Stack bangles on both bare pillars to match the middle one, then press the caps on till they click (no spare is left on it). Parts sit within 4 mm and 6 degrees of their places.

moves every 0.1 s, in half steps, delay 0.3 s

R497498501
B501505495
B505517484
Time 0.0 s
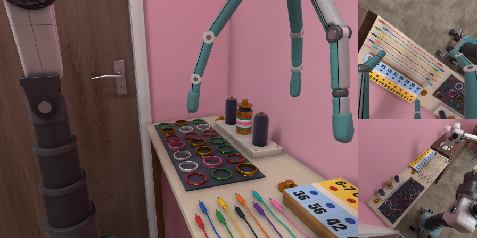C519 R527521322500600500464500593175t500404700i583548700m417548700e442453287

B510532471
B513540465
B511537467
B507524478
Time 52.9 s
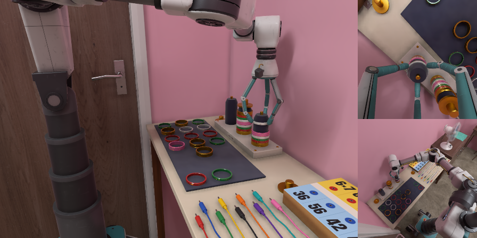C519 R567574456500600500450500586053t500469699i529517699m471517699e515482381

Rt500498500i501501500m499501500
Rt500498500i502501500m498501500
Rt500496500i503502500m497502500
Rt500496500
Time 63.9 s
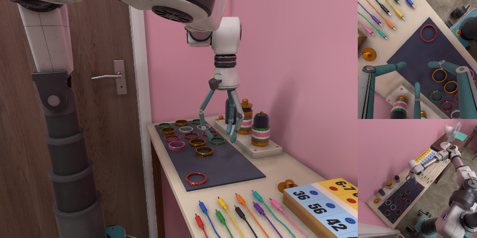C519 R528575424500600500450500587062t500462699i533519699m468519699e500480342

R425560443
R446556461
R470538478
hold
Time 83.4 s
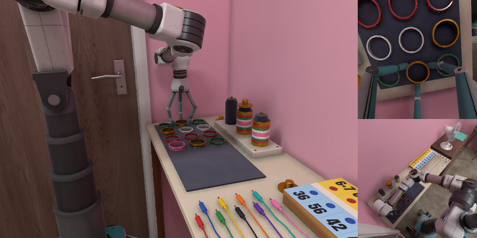C519 R498597524500600500411500546053t500469699i529517699m472517699e503499436

R586398480498504499500e529436474
R605406474e527440474
R617416472e522446474
R623424472500502500500e519454477
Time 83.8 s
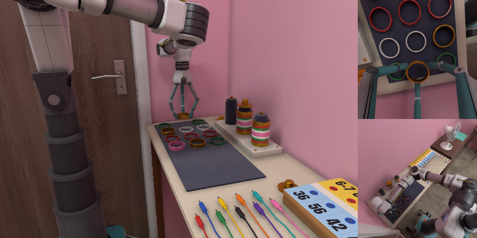C519 R503586524500600500411500546053t500469699i529517699m472517699e506493434

R624428470500502500500e515456482
R625428471500504500500
R626432469
R624438470t500511498i484490496m516491496
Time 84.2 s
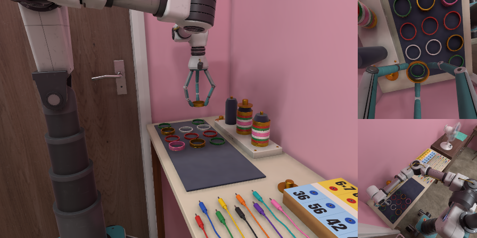C519 R520573519500600499412500547053t500469699i529517699m472517699e510484429

R605462474500502500500
R582484481
R547500487499502497500
R523504496499502497500
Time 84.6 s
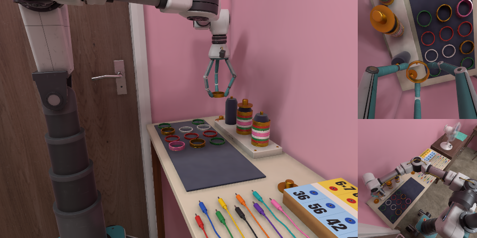C519 R541562514500600500413500549053t500469699i529517699m472517699e512478428

hold
hold
hold
hold
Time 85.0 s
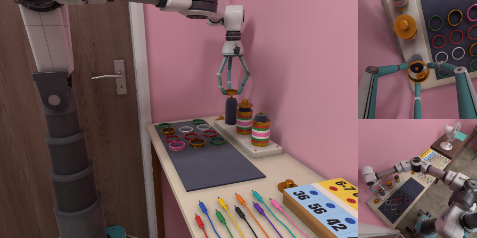C519 R552560512500600499413500550053t500469699i529517699m472517699e511478430

R498516499
R499536497
R499558497e492528510
R498568499
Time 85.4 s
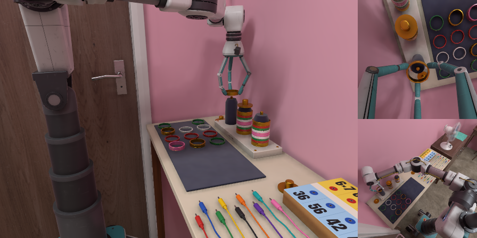C519 R552561512500600499413500550053t500469699i529517699m472517699e511478430

R497580501
R496590501
R497596501
R497596501
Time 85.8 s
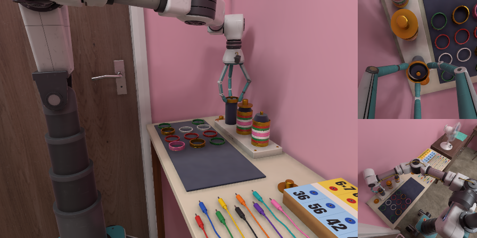C519 R552570511500600499413500550053t500469699i529517699m472517699e510481431

R498586499
R496570501t500508499i487493497m512493497
R496544499t500503499i496498499m504498499
Rt500499500i501500500m499500500
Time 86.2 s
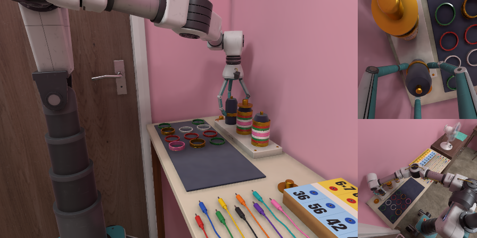C519 R552585511500600499413500550053t500469699i529517699m472517699e507490434

Rt500499500i501501500m499501500
R497500501t500498500i501501500m499501500
Rt500498500i502501500m498501500
Rt500495500i504502500m495502500
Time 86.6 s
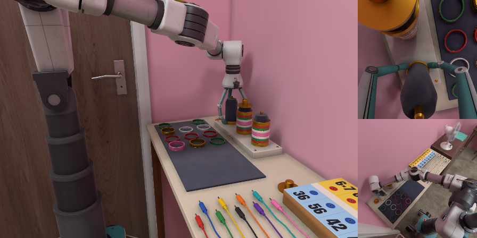C519 R552592511500600499413500550056t500467699i530518699m471518700e505495436

hold
Rt500497500i502500500m495502500
Rm496502500
Rt500499500
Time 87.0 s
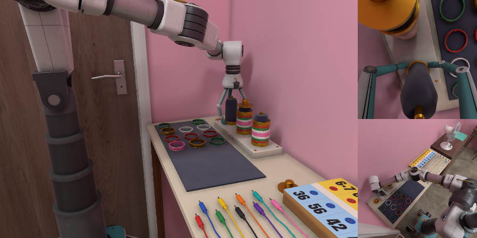C519 R552592511500600499413500550063t500463699i533520699m468519699e505495436

hold
hold
Rm499500501
hold
R496498501m500499501
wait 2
R496500499500500500500m501500500
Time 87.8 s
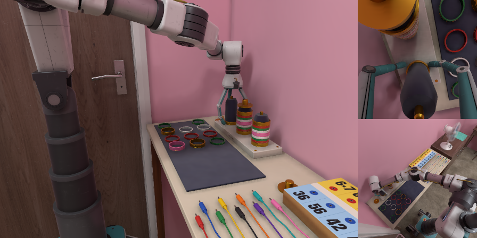C519 R552592511500600499413500550067t500461699i534520699m464520700e505495436

hold
hold
Rm502499500
R496494501
R497468501e507478498
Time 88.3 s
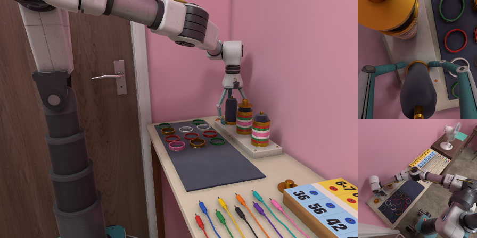C519 R552592511500600500413500550067t500461699i534520699m464520700e505495436

R497436501m502499500e517460489
R497394501m501500500e526440480
R496368499t500502500i498499500m502500500e529430472
R486358493500502500500t500504500i494497500m506497499e531426460
R470370478t500501500i499499500m501499500
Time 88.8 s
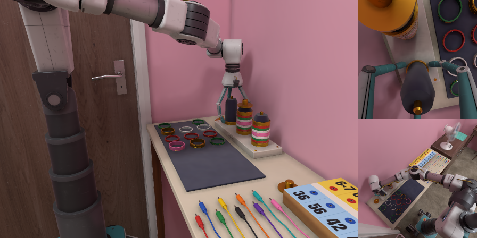C519 R552589511500600500413500550066t500461699i534520699m466519700e506493435

R441420457499504502500
R414480437i502501500
R401536426499504502500m499501500
R400572425e513536407
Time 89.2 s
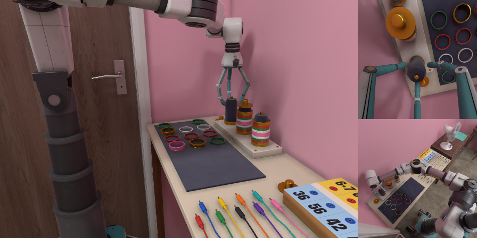C519 R550566510501600500414501551060t500463699i532518699m469518700e513479424

R411598434499504502500
R425612447499504502500
R449610464499504502500
R467594479
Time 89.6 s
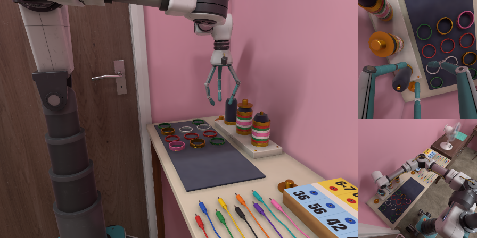C519 R537570500501600500415501552062t500462699i533518699m468519700e515482411

R484562492500502500500
hold
hold
hold
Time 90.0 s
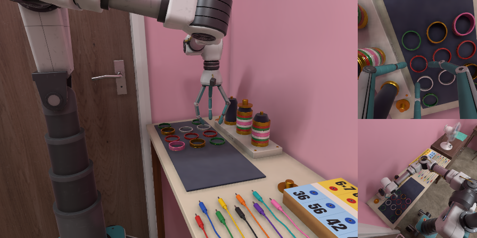C519 R528587493500600500416500554062t500462699i533518699m468519700e514491405

hold
hold
R498512499
R498526499
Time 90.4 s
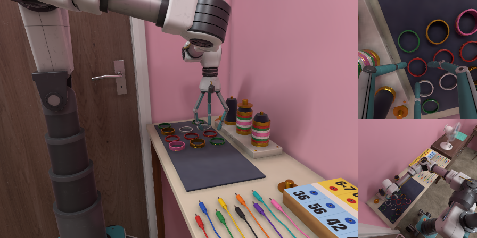C519 R527591492500600500416500554062t500462699i533518699m468519700e514493405

R496538499
R497536501
R497524501
R497512501
hold
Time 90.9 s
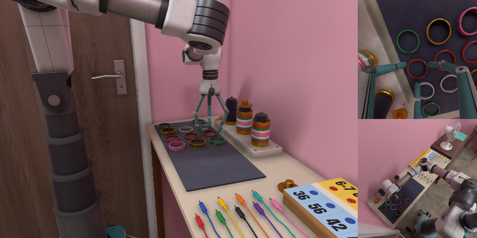C519 R527595492500600500416500555062t500462699i533518699m468519700e513496406

Rt500502500i497499500m502498500
Rt500505500i496498500m504497500
Ri496498500
Rt500505500i496498500m504498500
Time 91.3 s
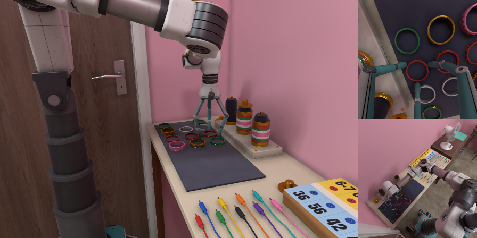C519 R527597492500600500416500554062t500462699i533518699m468519699e513497406

Rt500500501i496498500m505498500
Rt500501500i497499500m503499500
Rt500506498i491495498m509495498
Rt500512497i485492496m515492496
Rt500513497i483490496m517490496
Ri484490496
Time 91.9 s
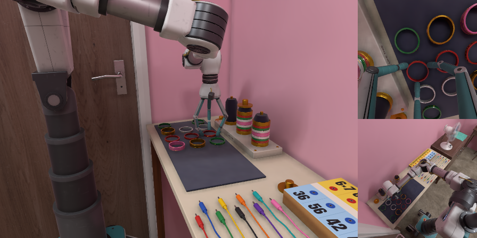C519 R527597492500600500416500554056t500467700i530517700m470517700e513497406

Rt500511498
Rm516491496
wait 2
R500472500
R499442502e510464495
R506404506500498500500e517444495
R510380512500496500500e518430498
R524368522
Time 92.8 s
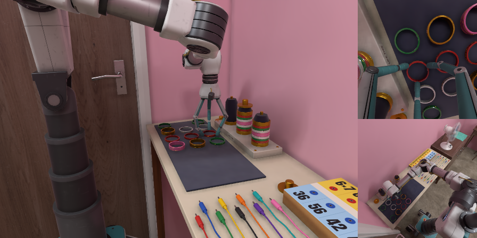C519 R527597492500600500416500554053t500469699i529517699m471517699e513497406

R536368535500496500500
R555380548
R569396561498496499500
R585418571
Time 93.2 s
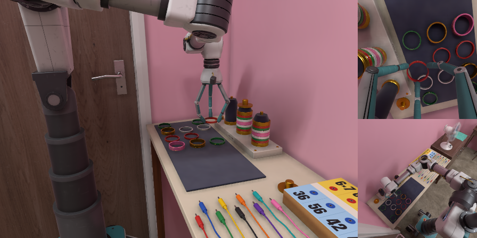C519 R529581493500600500415500553053t500469699i529517699m471517699e515487405

R591438578
R582466568500498500500
R562490552500496500500
R536504530
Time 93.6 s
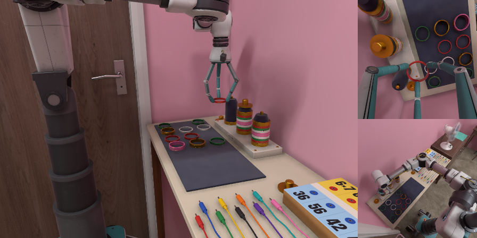C519 R539563502500600500414500552053t500469699i529517699m471517699e515479414

hold
hold
hold
R498498499501500498500
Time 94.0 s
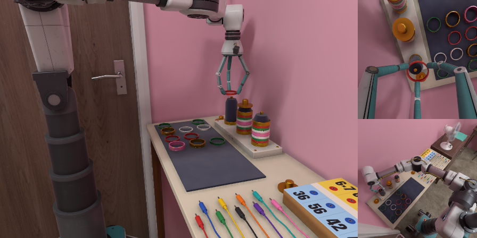C519 R551560511499600499414499550053t500469699i529517699m471517699e511478429

hold
R497498501
R497510501
R498532499e495512507
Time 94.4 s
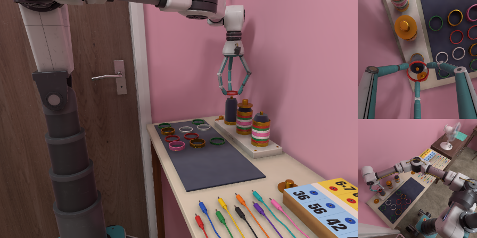C519 R552560512500600499413500550053t500469699i529517699m471517699e511478429

R498558499
R501576498
R498590499
R498602499
